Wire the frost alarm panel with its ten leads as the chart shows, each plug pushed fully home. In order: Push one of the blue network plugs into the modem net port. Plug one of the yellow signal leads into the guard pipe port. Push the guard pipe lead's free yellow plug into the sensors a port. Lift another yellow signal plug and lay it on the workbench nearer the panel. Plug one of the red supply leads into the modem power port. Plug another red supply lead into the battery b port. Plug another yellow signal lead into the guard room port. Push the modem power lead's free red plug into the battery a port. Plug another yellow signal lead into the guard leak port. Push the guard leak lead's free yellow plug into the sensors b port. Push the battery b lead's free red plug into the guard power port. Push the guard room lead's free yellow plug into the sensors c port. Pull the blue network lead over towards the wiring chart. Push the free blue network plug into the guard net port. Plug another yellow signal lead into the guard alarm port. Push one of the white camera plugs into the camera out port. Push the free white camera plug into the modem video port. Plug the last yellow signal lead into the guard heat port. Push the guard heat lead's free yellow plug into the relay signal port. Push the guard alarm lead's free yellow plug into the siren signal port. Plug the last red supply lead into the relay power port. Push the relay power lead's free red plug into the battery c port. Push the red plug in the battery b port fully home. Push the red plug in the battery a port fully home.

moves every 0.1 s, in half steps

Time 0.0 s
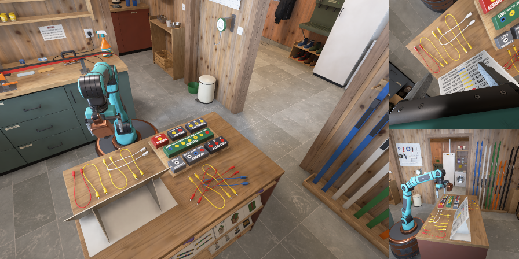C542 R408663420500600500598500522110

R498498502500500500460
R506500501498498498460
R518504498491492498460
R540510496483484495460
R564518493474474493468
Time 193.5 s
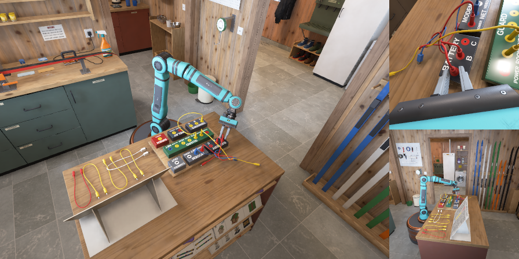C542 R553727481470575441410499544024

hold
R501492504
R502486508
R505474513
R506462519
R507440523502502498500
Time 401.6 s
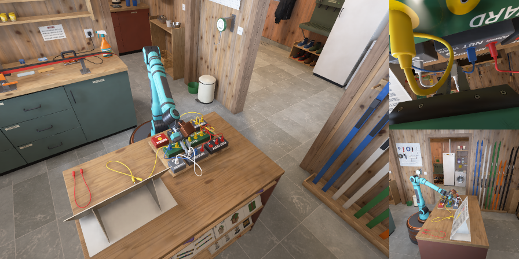C542 R501720444548550428583500556016

hold
hold
hold
R498500502
R499504504500500502500
R499508504
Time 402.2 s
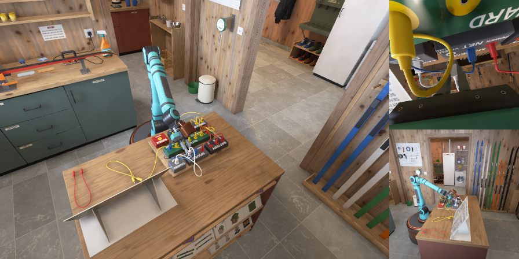C542 R501721444548550428583500556016

R499510504502500502500
R498512502
R498512502
R500512502
R500512502
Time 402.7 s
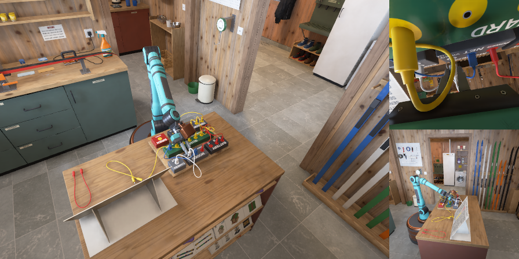C542 R501723444548551428583500556016

R500512502
R498512502
R498512502
R498514502
R498518502
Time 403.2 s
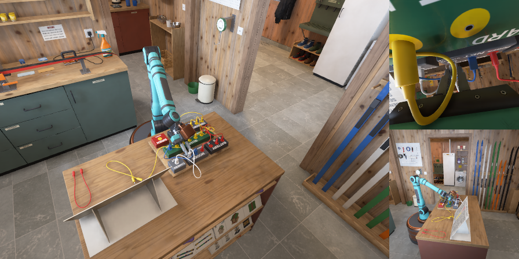C542 R501725444548550428583500556016

R498520502
R498522502
R498516502
R498498502500500500500
hold
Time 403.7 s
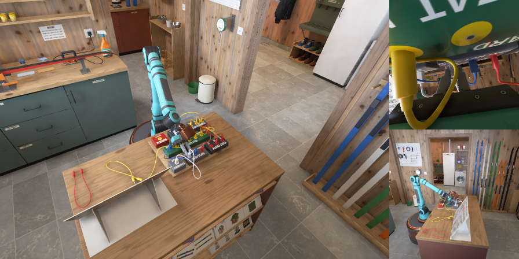C542 R501727444548550428583500555016

hold
hold
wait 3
R498496502
R498496502500500500512
hold
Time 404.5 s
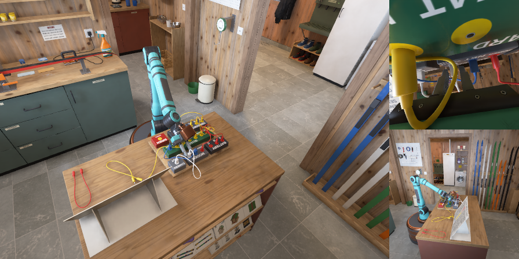C542 R501727444547551428583500555026

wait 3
R500498502
hold
R497496507
R494490509
R489478517
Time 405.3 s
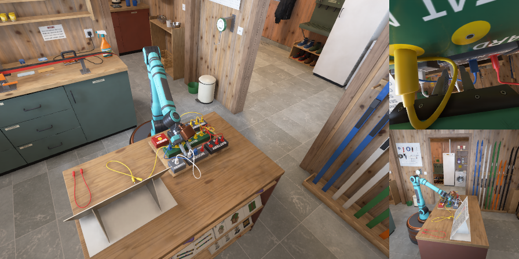C542 R501727445547551428584500555028

R486464521
R485442526498498498500
R483422524
R483396516500494500500
R483376506502488502507
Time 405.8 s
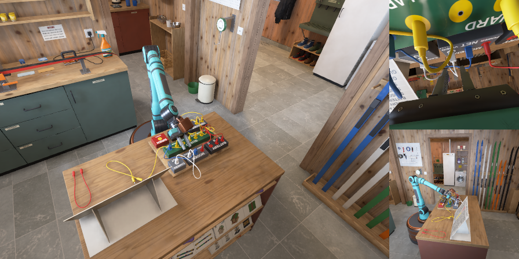C542 R498715449548550428583500556028

R484360493507482505500
R480354482507476505500
R468362472508470507500
R449380464505466505500
R427410456505462505500
